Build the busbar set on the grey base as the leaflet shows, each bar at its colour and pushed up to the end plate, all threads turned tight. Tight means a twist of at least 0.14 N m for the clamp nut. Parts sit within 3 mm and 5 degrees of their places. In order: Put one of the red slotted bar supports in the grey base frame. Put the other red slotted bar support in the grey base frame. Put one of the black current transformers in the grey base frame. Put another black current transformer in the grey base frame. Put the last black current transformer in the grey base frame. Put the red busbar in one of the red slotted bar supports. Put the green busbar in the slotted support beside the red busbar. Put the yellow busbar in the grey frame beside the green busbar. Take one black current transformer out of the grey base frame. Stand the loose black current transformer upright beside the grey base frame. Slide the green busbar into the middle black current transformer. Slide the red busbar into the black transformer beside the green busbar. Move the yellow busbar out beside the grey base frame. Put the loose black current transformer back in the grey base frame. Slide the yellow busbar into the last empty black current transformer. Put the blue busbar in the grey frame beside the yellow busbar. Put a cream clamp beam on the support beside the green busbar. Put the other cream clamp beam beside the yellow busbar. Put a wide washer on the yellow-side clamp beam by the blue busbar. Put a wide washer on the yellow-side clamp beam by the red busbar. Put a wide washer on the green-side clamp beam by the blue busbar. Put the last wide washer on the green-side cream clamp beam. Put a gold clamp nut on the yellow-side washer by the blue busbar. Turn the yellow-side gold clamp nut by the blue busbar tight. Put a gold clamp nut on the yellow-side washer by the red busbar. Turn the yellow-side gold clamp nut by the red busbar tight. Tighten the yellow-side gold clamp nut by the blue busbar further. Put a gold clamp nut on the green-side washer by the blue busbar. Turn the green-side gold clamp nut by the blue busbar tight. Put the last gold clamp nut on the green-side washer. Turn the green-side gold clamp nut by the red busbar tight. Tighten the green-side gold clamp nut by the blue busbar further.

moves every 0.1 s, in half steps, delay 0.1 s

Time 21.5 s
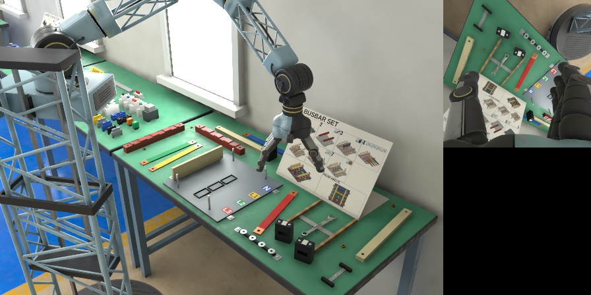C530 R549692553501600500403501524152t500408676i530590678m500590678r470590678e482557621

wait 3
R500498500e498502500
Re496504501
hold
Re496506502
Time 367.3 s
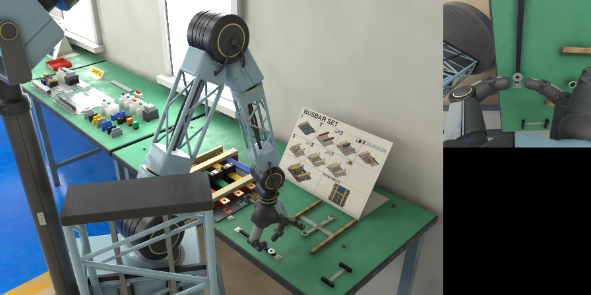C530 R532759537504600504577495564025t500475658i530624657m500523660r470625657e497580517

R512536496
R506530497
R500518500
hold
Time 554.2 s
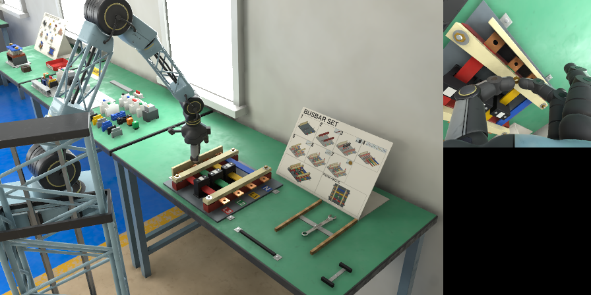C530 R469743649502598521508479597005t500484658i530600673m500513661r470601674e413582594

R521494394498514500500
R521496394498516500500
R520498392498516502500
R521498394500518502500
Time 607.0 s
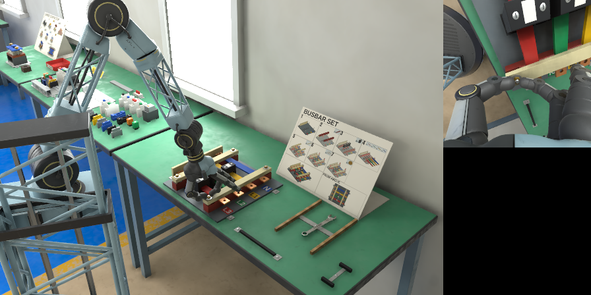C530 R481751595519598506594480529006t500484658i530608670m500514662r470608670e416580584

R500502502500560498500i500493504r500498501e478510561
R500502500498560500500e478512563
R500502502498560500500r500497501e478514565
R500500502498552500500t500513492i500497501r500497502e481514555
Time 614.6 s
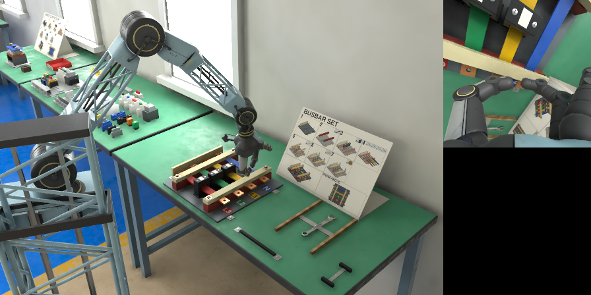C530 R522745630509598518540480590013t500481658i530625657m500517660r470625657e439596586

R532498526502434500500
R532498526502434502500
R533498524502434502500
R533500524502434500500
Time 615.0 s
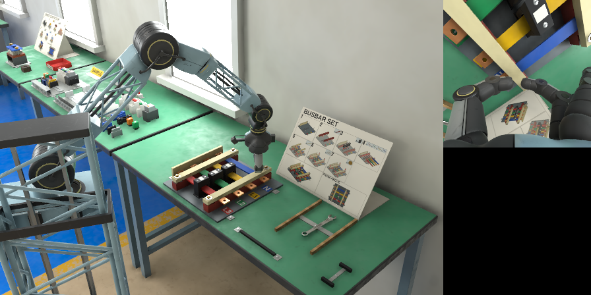C530 R530744636497598520485479597013t500481658i530625657m500517660r470625657e452606579

R530500526502434500500
R528498527500438500500
R527500523500444500500
R520508518500460500500
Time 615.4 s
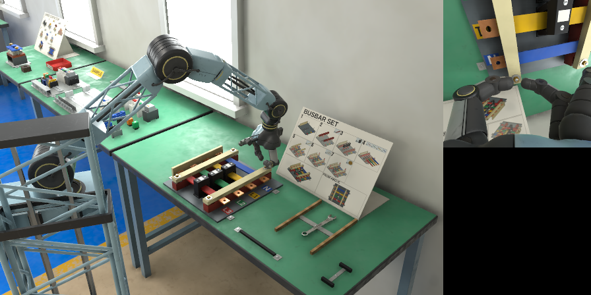C530 R536744642488598517443479580013t500481658i530625657m500517660r470625657e461616579

R511516511502476500500
R505512505502488500500
hold
hold
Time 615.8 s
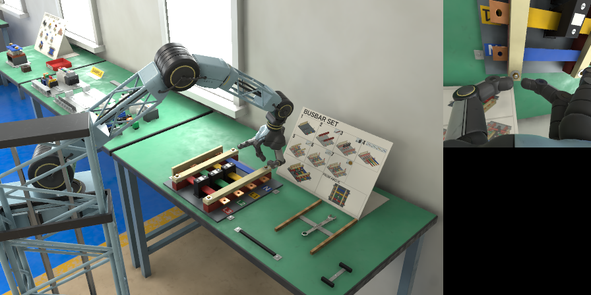C530 R538746643486598516434479572013t500481658i530625657m500517660r470625657e463620579

R498500500
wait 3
R498508500
R498518502498502498500
R498524502
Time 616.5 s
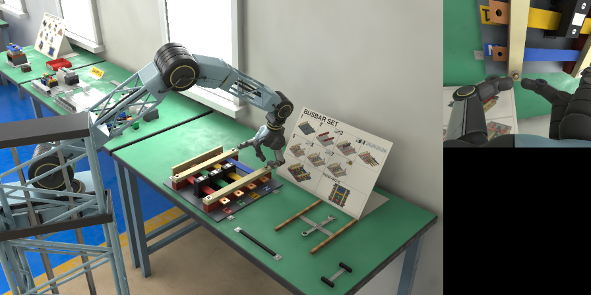C530 R538747643486598516434479572013t500481658i530625657m500517660r470625657e463620579

R496520502500502500500
R498512500500504500500
R500506500500500500500
R498502502500468500500
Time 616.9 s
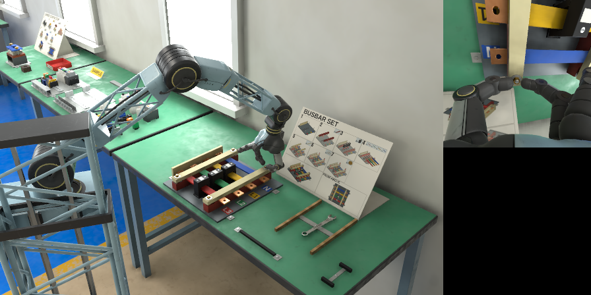C530 R537751643487598515436480574013t500481658i530625657m500517660r470625657e464622580

R500500502500430500500
R502502502500412500500
R502500502500408500500t500501500m500498500
R500500500500410500500t500505500m500495500
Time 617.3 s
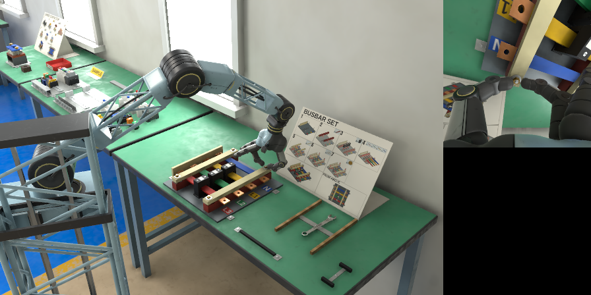C530 R537752644482598508411480541013t500481658i530625657m500517660r470625657e467627580

R500500502500414500500
R498500502500442500500t500504500m500495500
R496500502500476500500t500501499m500496498
R496500501500516500500t500507495i500495504m500488492r500494505
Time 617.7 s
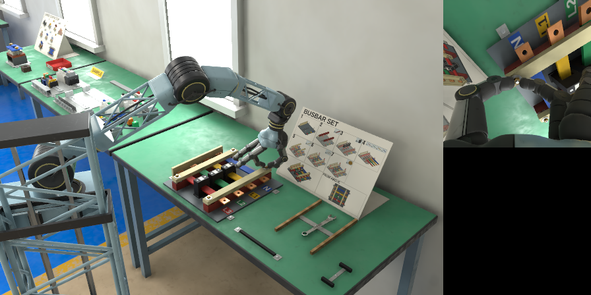C530 R538752643480598497403480485007t500483659i530625657m500514661r470625657e470632582

R498500500500548500500t500512492i500493506m500480487r500493506
R498500500500562500500t500515491i500493506m500478485r500493506
R498500498500558500500i500492506m500477485r500492506
R498500500500536500500t500515491i500492506r500492506
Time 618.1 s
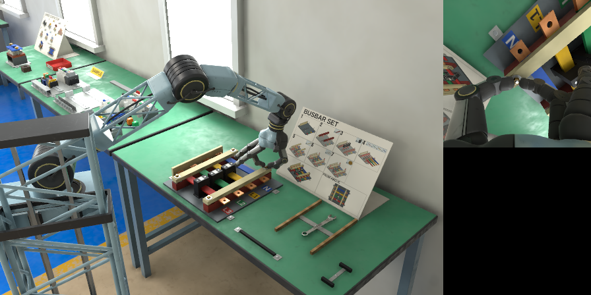C530 R537752643480598502403480510007t500483658i530619662m500514660r470619662e469630581

Ri500492506r500492506
Ri500492505r500492505
Ri500492505r500492505
R498500500500506500500i500493504r500493504
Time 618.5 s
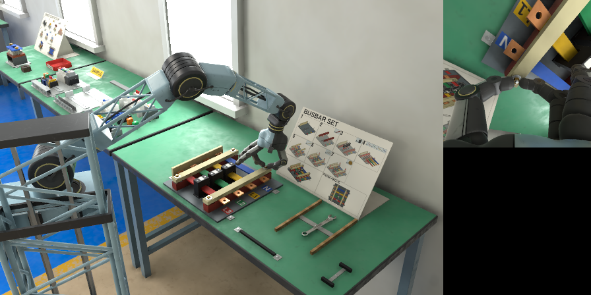C530 R537752643481598505405480525007t500483658i530609669m500514661r470609669e468629581

R500500500500540500500i500493504r500493504
R500500498500568500500
R500500498500552500500i500495502m500476484r500495502
hold
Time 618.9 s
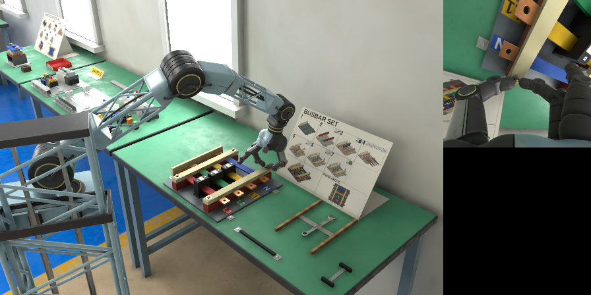C530 R537752643484598511418480553007t500483658i530600674m500514661r470600674e466625580

Ri500497501r500497501
Ri500497501r500497501
R500500500500506500500
R500500500500540500500
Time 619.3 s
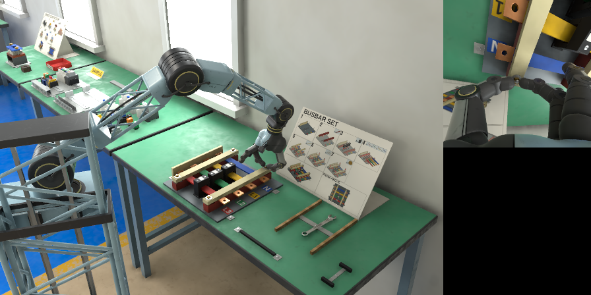C530 R537752643484598512420480556007t500483658i530596676m500514661r470596676e466625580

R500500498500568500500
R500500498500552500500
hold
hold
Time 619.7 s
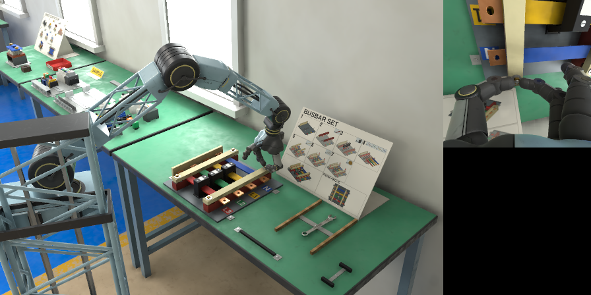C530 R537752644489598517442480579007t500483658i530595676m500514661r470595676e463621581

hold
R500500498500540502500
R500500498500572502500
R500500498498554500500
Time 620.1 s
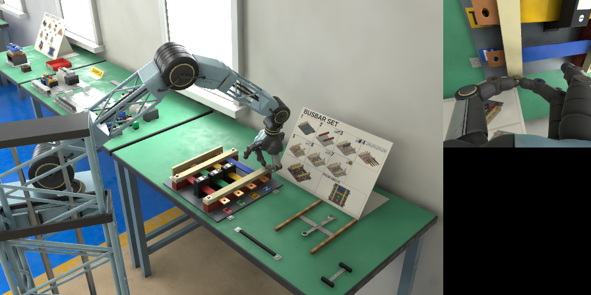C530 R537752644490598518453479586007t500483658i530595676m500514661r470595676e462619581

R502500498498520500500
R502500498500504500500
hold
hold
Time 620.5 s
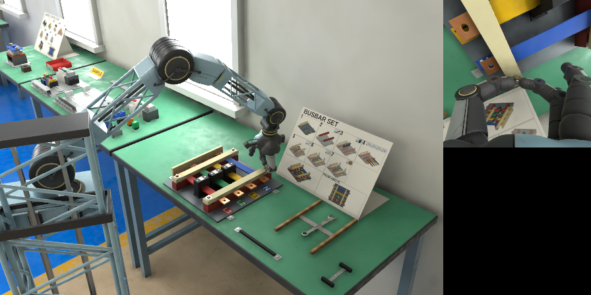C530 R537752644495598520475480595007t500484658i530595676m500514661r470595676e459616583

R500500498500538500500
R500500498500570500500
R500500498500554500500
R500500498500522500500
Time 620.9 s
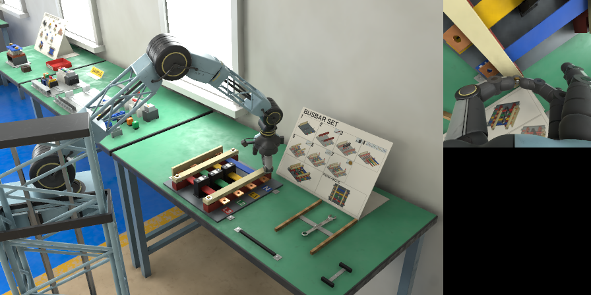C530 R537752644500598521499479598007t500484658i530595676m500514661r470595676e456613586

hold
hold
R500502498498538500500
R500502498498570500500
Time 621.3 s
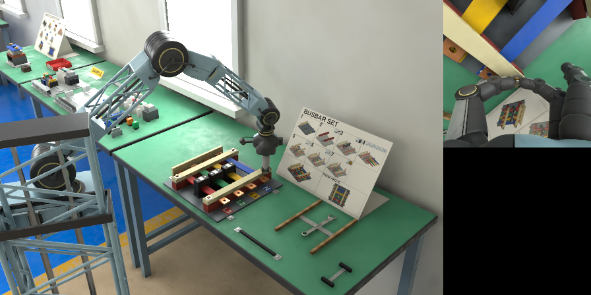C530 R537752644502598521509479597007t500484658i530595676m500514661r470595676e455612587

R500500500500554500500
R500500498
R500500498500504500500
hold
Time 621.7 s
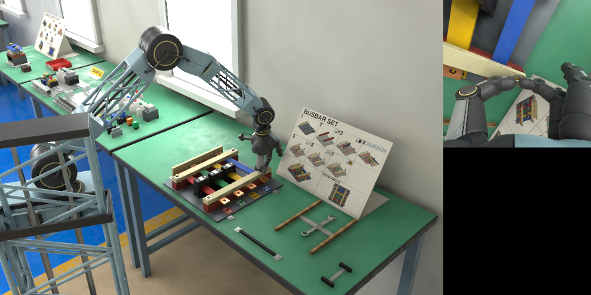C530 R537751644509598519541479589006t500484658i530595676m500514661r470595676e450610594

hold
R500502498500502500500t500510494m500481488
R502502498500500500500t500504498m500493496
R502502498500466500500t500499500m500500501
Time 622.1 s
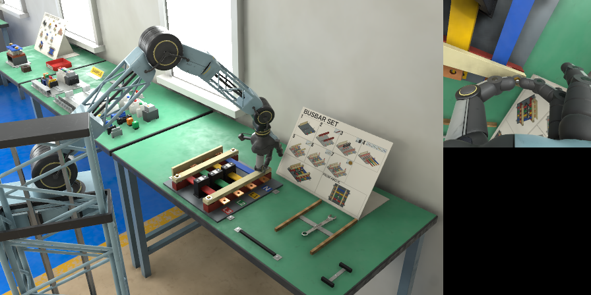C530 R537751644509598518543479588006t500484658i530595676m500514661r470595676e450610594

R502502498500428500500m500501500
R502502500500408500500t500498500m500501500
R500502500500402500500m500501500
R500500502500400502500t500496500m500503500
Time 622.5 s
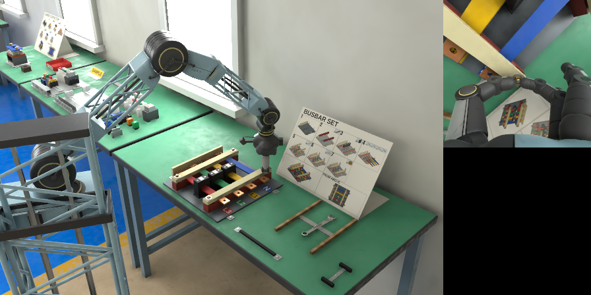C530 R538752643501598520503480598008t500484658i530595676m500515661r470595676e456613587

R502498500502400502500t500497500
R502500502502400500500t500498500i500508496r500508496
R502500502500398500500i500519490m500500499r500519490
R501500504500396500500t500503500i500528482m500496499r500528482
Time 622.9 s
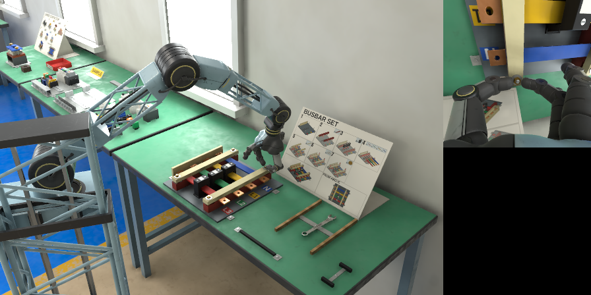C530 R538752643487598515435480573014t500480658i530596675m500518661r470596675e464622580

R500500502500398500500t500506500m500494499
R500498502500402500500t500505500m500494499
R501498504500430500500t500504500m500494500r500504496
R500502502500466500500t500500499m500497498
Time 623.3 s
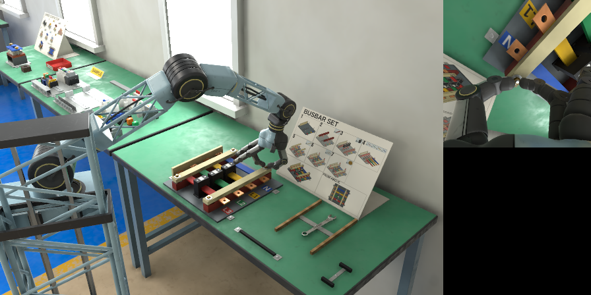C530 R538751644480598501402480501006t500484658i530624658m500514661r470624658e470631581

R498500500500518500500t500505496i500498502m500488493r500496503
R498502498498562500500t500511493i500494505m500480487r500493506
R500500498500558500500t500514491i500492506m500477484r500492506
R500500498500526500500i500492506r500492506
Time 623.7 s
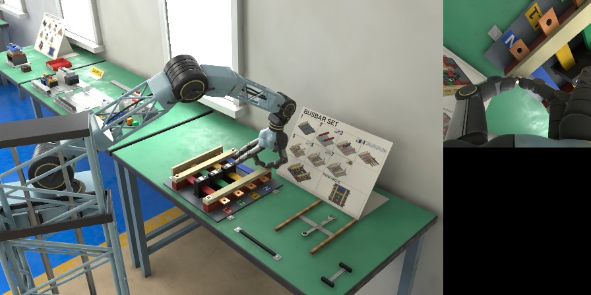C530 R538752644480598504404480520006t500484658i530620661m500513661r470619661e469629581

R500500500t500515491i500492506m500476484r500492506
Ri500492505r500492505
R500500500500504500500i500492505r500492505
R500500500500534500500t500514491i500492505m500475483r500492505
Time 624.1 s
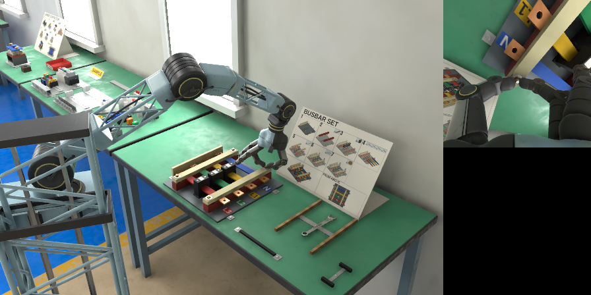C530 R538752644481598505405480525006t500484658i530611667m500514661r470611667e468629581

R500500498500568500500i500492505r500492505
R500500498500558500500i500492505r500492504
R500500500500526500500i500493504r500492504
hold
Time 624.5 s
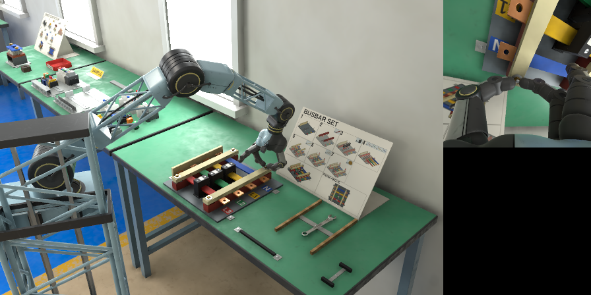C530 R538752643483598511418480554006t500485658i530602673m500514661r470601673e466625580

hold
R500500500500540500500
R500500498500572500500
R500500498500556500500
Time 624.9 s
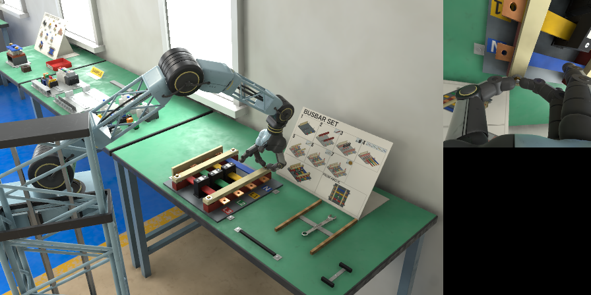C530 R538751643486598514431480570006t500484658i530598676m500514662r470596676e464622581

R500502500
hold
hold
R500502500500538500500
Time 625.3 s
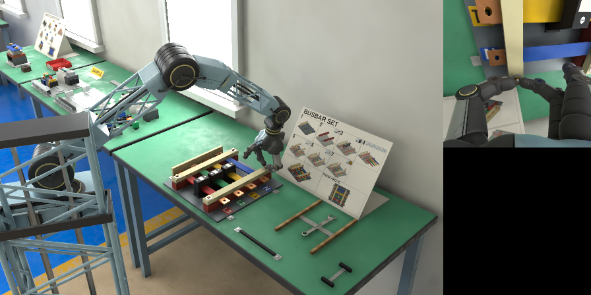C530 R538751643489598517444480580007t500484658i530598676m500515662r470596676e463621581

R498502500500572500500
R498502500500556500500
hold
hold
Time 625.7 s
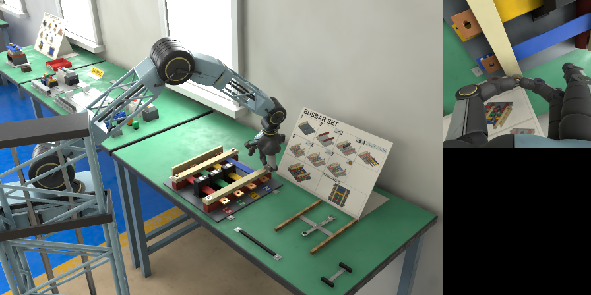C530 R538751644495598520473480594006t500485658i530598676m500514662r470596676e460617583

hold
R498504500500538500500
R498504500500570502500t500513492i500499500m500474481r500499501
R498504500500554500500
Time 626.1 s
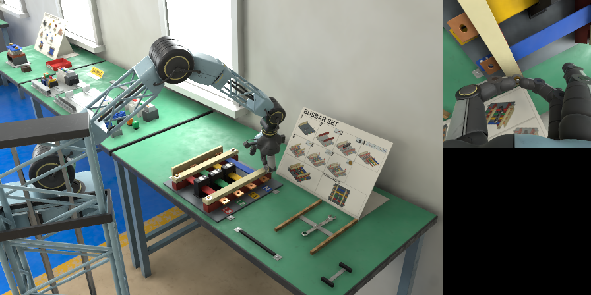C530 R538752644497598520485479597005t500485658i530598676m500514661r470596676e458615584

hold
Ri500498500r500499500
hold
R500504500498506502500
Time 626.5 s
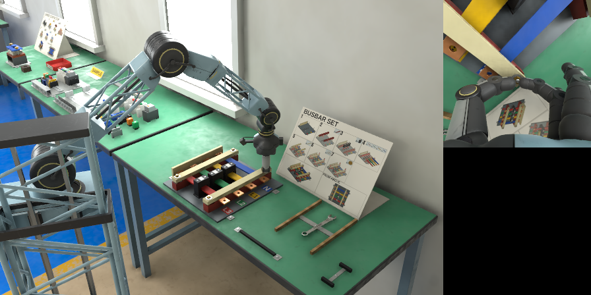C530 R538751644502598521508479597005t500485658i530596676m500514661r470595677e455613587

R498504500498540502500
R498504500500568500500
R498504500500552498500
R498504500500522500500
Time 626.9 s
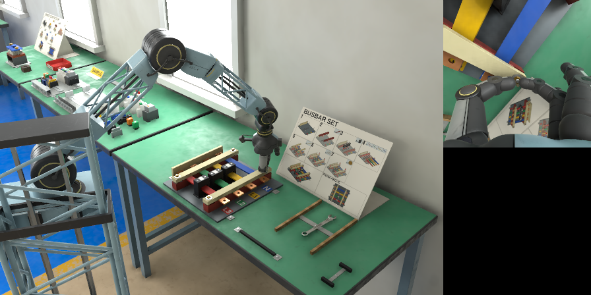C530 R538751644507598519533480592006t500485658i530594676m500514661r470594676e452611592

R500504500
hold
Rt500510495m500479487
R500504500500498500500t500504498m500492496
R500502500500494500500t500499500m500501500
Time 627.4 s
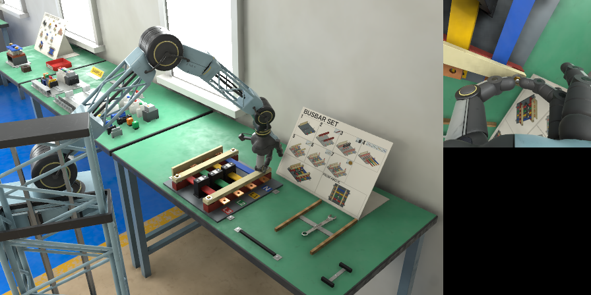C530 R538751644509598519541479589006t500484658i530594676m500514662r470594676e451610594

hold
Rt500498500
Rm500502500
Rt500496500i500502499m500504500r500502499
Rt500497500m500505500
